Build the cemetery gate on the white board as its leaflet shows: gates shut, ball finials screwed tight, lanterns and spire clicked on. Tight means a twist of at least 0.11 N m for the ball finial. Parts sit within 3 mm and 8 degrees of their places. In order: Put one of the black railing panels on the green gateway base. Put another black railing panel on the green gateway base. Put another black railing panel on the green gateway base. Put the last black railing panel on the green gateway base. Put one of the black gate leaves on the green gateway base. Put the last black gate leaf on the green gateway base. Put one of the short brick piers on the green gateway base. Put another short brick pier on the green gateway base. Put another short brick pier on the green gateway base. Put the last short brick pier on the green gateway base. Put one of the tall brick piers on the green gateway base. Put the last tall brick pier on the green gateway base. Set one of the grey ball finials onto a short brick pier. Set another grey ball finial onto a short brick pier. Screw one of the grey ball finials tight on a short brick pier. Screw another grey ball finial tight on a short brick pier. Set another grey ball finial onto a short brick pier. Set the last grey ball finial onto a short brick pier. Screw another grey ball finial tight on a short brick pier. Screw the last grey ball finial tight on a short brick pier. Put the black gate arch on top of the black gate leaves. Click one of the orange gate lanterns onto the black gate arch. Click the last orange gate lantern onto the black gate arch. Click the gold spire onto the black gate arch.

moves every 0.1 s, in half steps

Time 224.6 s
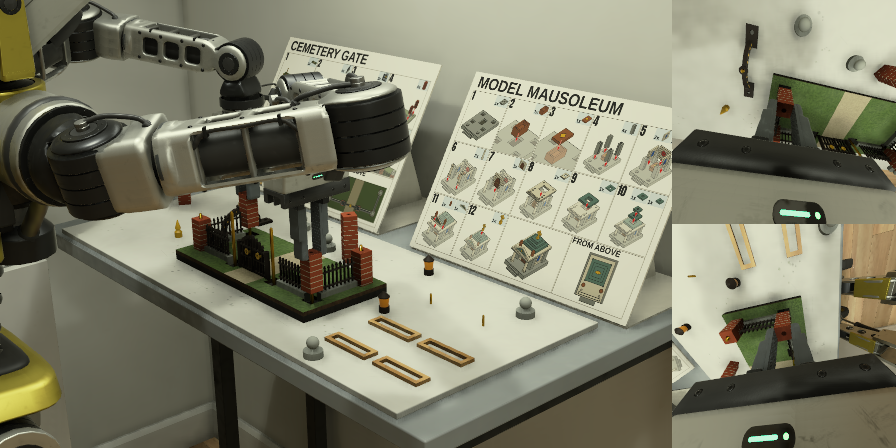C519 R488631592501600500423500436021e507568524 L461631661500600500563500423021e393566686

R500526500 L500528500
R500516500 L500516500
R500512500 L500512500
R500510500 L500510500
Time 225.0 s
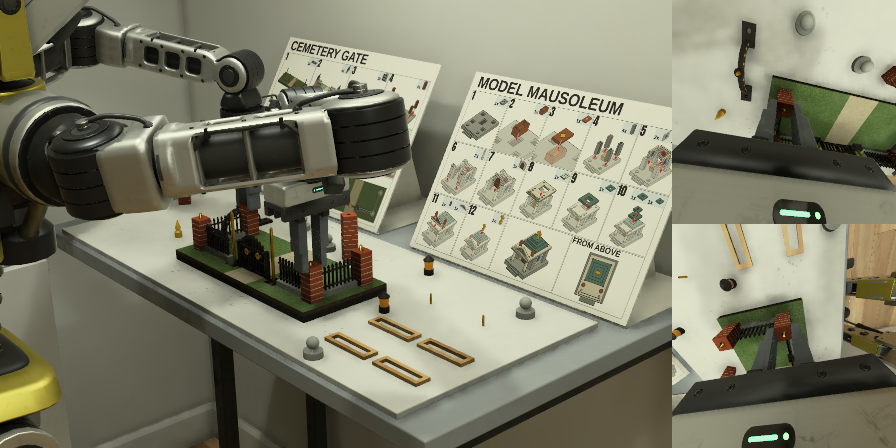C519 R488635592501600500423500436021e507570524 L461635661500600500563500423021e394569686

R500506500
hold
hold
R500500500500500500511 L500502500500500500511
hold
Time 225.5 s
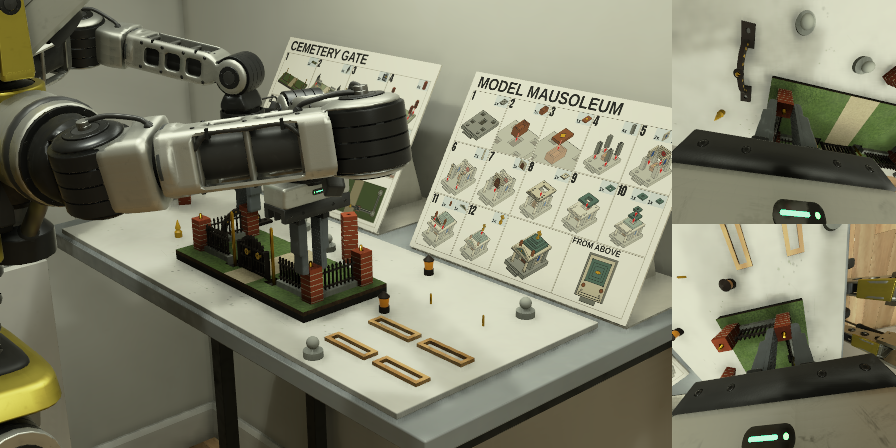C519 R488635592501600500423501436021e507570524 L461635661500600500563500423026e394569686

hold
hold
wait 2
R502488501e498488503 L499486502500500500508
R502476504500502500500 L497472505
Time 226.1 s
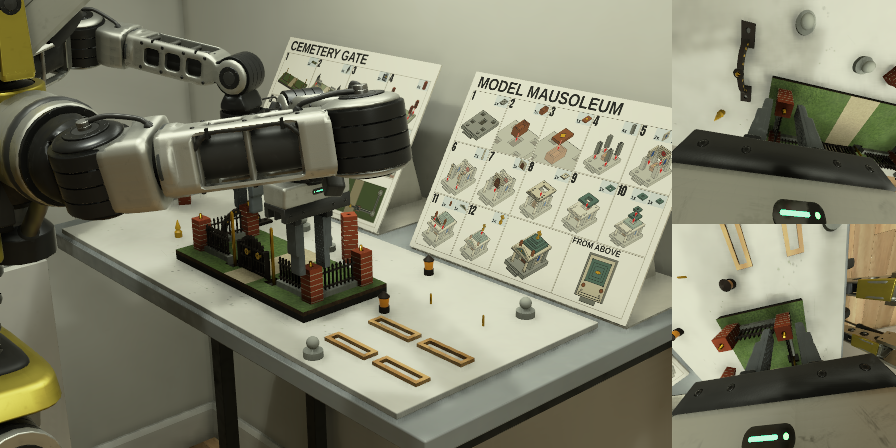C519 R488634593501600500423500436032e507569524 L461635661500600500563500423034e394569686

R505466518500504500500 L489462519500502500500
R508464537500510500500 L477462537500508500500
R518468566500518500500 L460468562500514500500
R524476585500526500500 L448476583500520500500e433494520
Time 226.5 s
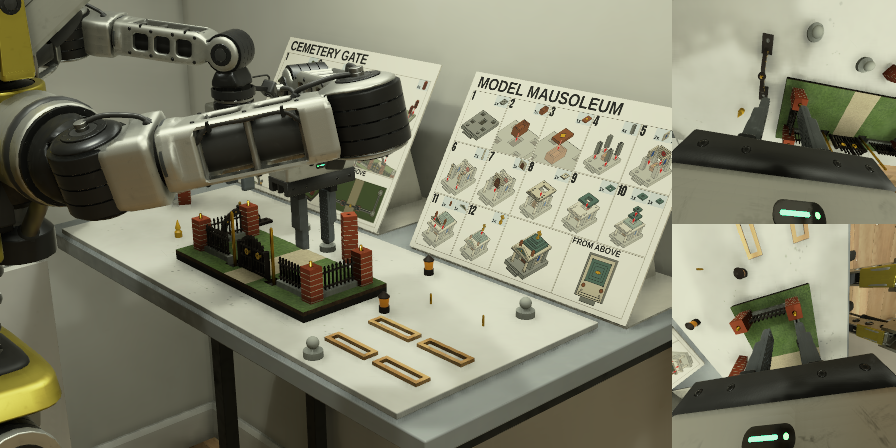C519 R490627601501600500419501442032e507566531 L456627669501600500559500419040e386566688

R526484596500532500500 L443486594499526502500e427496518
R529492600500536500500 L440492595501528503500
R529498600500536500500 L438496593502530501500
R530502598502534501500 L439498596500530500500
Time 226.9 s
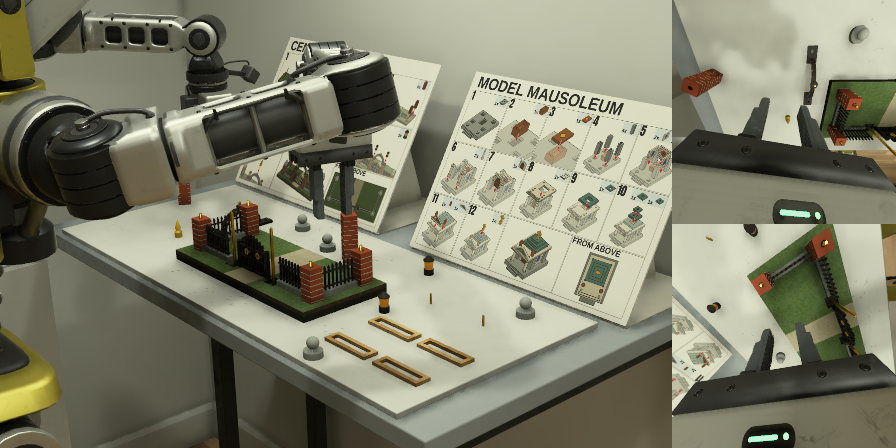C519 R496625622500600499407499464032e504565551 L443624689500600500541500409040e371567692

R527506589503530499500 L439500596500530500500
R523512576501524498500 L440502595500528500500
R515518552501514498500 L446506586502522501500e466506501
R508520527501506498500 L453512575502518501500e474502499
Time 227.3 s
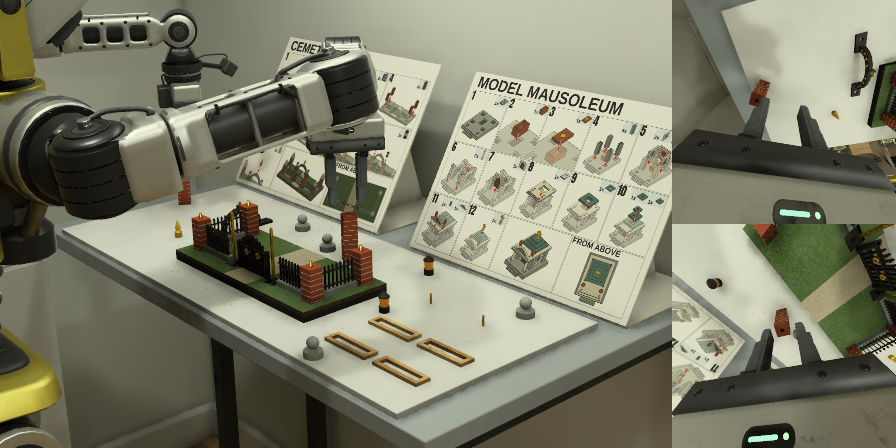C519 R500627638500600499402499481032e499568566 L430625709500600500522500403040e360570693

R506514509 L470514547502512501500
L483516525
L493512510
hold
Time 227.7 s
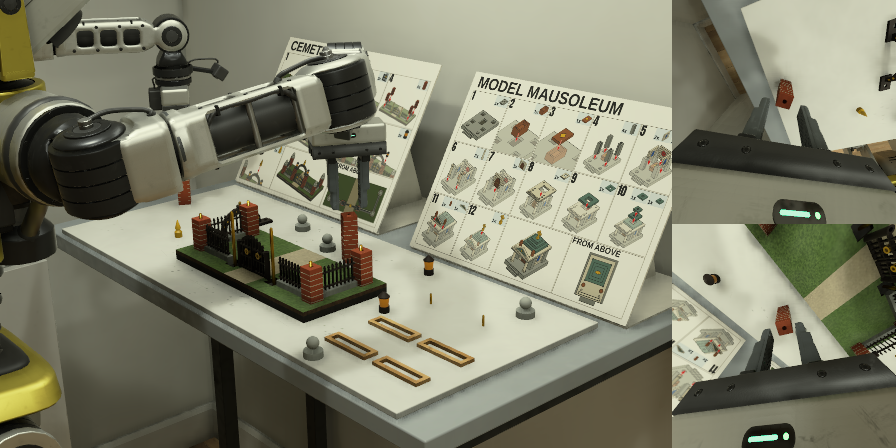C519 R501629639500600500402500482032e498569567 L425628716500600500517500401040e357571692

hold
hold
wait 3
R500504500500498500508 L503504499500506500500
R500512500500496500500 L504510501500512500500
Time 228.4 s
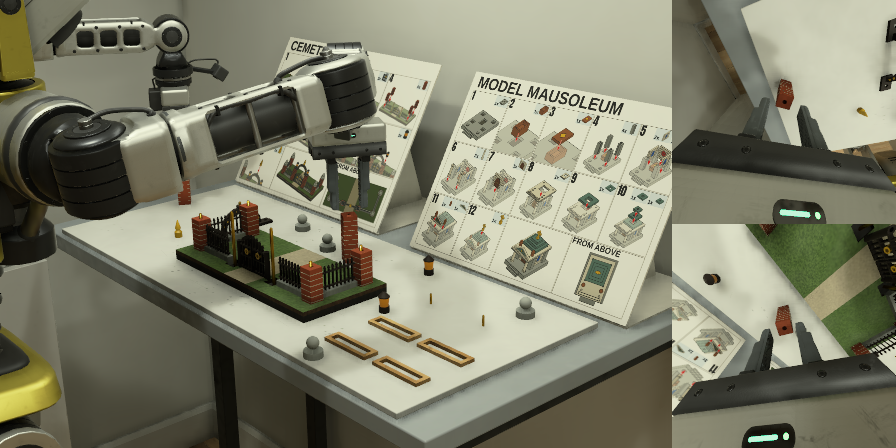C519 R501629639500600500402500481040e499569567 L426628716500600500516500401040e358571693

R500524500 L504522501500512500500
R500530500 L503530499498508499500
R497526501 L503530499498506499500
R497518501502498501500 L500524500500502500500
